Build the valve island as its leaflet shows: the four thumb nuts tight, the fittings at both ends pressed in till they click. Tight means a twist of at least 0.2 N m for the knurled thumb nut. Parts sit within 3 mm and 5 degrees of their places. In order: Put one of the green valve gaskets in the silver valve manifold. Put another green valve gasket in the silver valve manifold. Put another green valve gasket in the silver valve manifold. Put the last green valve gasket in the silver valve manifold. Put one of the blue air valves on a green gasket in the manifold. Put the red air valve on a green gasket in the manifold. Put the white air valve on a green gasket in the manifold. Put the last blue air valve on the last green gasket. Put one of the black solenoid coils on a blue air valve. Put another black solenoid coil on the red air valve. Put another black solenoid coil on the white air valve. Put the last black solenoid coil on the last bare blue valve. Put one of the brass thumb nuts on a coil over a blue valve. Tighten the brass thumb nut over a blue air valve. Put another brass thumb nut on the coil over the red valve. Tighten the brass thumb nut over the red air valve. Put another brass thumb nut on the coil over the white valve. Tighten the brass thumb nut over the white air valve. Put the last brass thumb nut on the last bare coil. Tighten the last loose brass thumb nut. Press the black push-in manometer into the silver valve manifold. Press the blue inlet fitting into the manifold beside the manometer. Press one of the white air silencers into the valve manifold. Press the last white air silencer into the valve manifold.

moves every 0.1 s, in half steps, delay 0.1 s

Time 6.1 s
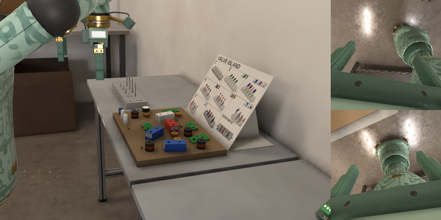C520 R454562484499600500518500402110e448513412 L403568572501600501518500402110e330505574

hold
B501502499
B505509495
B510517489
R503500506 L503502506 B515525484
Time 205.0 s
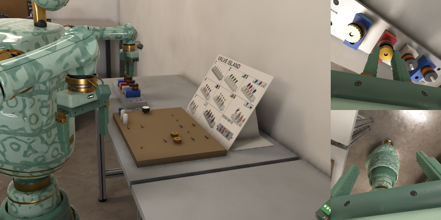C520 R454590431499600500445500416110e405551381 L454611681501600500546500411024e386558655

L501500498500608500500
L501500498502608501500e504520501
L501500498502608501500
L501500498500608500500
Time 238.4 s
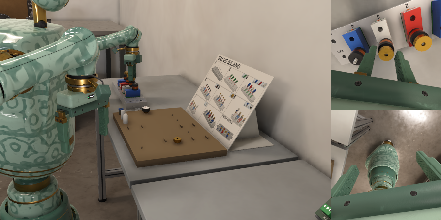C520 R454590431499600500445500416110e405551381 L459612665501600499513500599036e390576654

L498498499500392500500
L500498500500392500500
L499500502500392500500e492482502
L500500500501392498500
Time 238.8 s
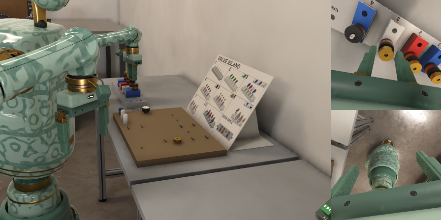C520 R454590431499600500445500416110e405551381 L459612665501600499428501569036e389570655

L500498500501392498500e494486501
L498498499500392500500
L500498500500392500500e499482502
L500500500500392500500
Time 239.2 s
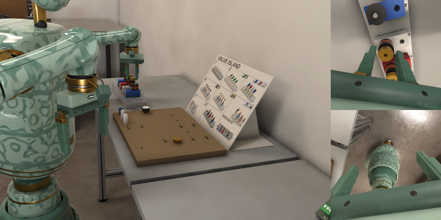C520 R454590431499600500445500416110e405551381 L459612665501600500400501503036e388567655

L500500500498394499500e500484500
L498500499498392499500
L500498500500392500500e502486501
L500498500500392500500
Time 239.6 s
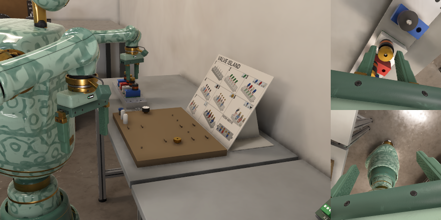C520 R454590431499600500445500416110e405551381 L459612665501600500438501422036e388563655

L500500500500392500500
L497500501500392500500e500486500
L497498501498392499500
L500498500498392499500e500488500
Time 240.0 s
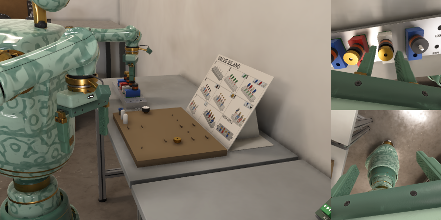C520 R454590431499600500445500416110e405551381 L459612665501600501505501400036e388560655

L500500500500392500500
L500500500500392500500e502486501
L498500499500396500500
L498500499500422500500
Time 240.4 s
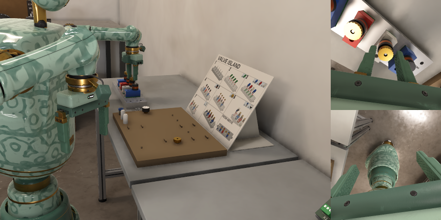C520 R454590431499600500445500416110e405551381 L459612665500600500583500444036e388555656

L500500500500452500464
L500498500498478499500
hold
L500498500500500500500
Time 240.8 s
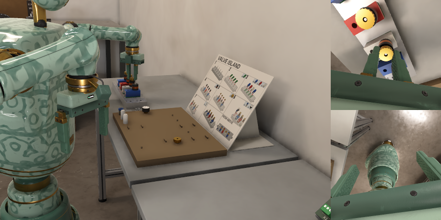C520 R454590431499600500445500416110e405551381 L459612665500600500593500464024e388554655

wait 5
L500496500
hold
hold
L500496500501546498500e500514500
L500496500500590500500
L500496500500606500500
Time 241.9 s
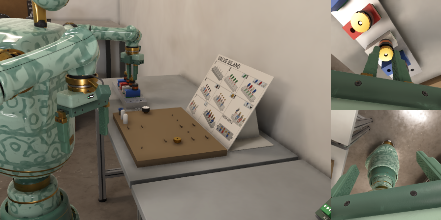C520 R454590431499600500445500416110e405551381 L459612665500600500582500442024e388555655

L500496500500608500500e496518499
L500496500500608500500
L500496500500608500500
L500496500500608500500e500518500
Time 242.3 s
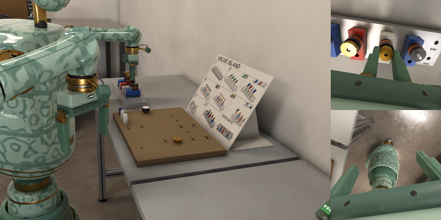C520 R454590431499600500445500416110e405551381 L459612665501600500503500400024e387559655

L500496500500606500500
L501496498500606500500
L501496498500608500500e502520501
L499496497500608500500
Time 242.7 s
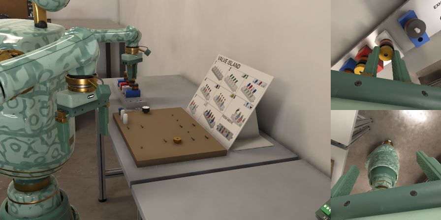C520 R454590431499600500445500416110e405551381 L459612665501600500437501422024e388562655

L499496497500608500500
L499496497500608500500e501518496
L499496497500606500500
L499496497500606500500e502520497
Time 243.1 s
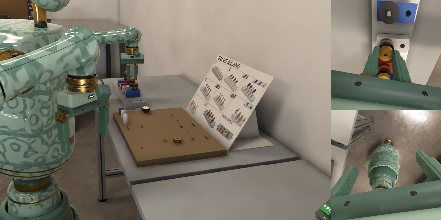C520 R454590431499600500445500416110e405552381 L459612665501600500400501503024e388567655

L499496497500608500500
L499496497500608500500e504520498
L498496499500604500500
L498496499500590500500
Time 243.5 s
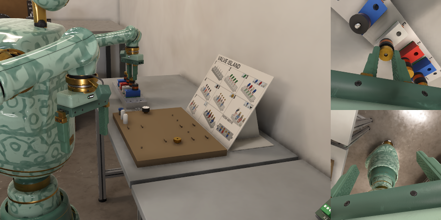C520 R454590431499600500445500416110e405551381 L459612665501600500434501575024e389571655

L498496499500574500500e506512499
L498496499500554500500
L498496499500536500500
L498496499500518500500
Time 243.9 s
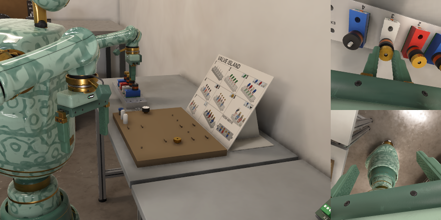C520 R454590431499600500445500416110e405551381 L459612665501600499467501595024e389573654

hold
hold
L498496499500504500514
hold
hold
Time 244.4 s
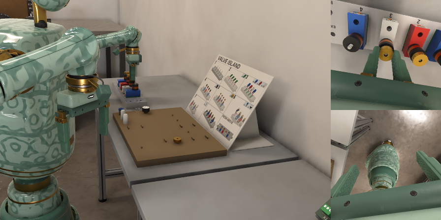C520 R454590431499600500445500416110e405551381 L459612665501600499472501596037e389573654

hold
L500498500
L501486496
L504474486500498500500
